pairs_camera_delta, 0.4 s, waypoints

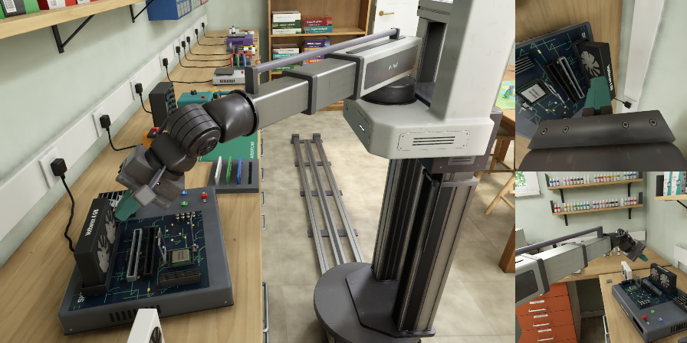R -225 62 605, -68 69 24, -71 -55 -45, 0. Camera 555, -3 -87 -49

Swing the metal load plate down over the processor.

position x=+2 y=+40 z=+23 rotation rx=-0.2 ry=-0.5 rz=+0.9
